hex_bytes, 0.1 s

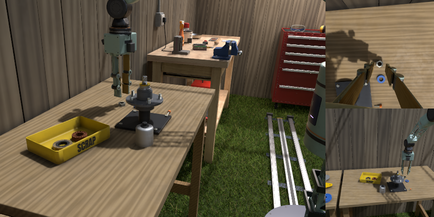R -167 387 1217, 0 100 -1, 50 0 87, 46. Base. Camera 460, 1 36 93, 100 -3 0

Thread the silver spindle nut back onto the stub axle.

8097FA89A800800800BDB800800800
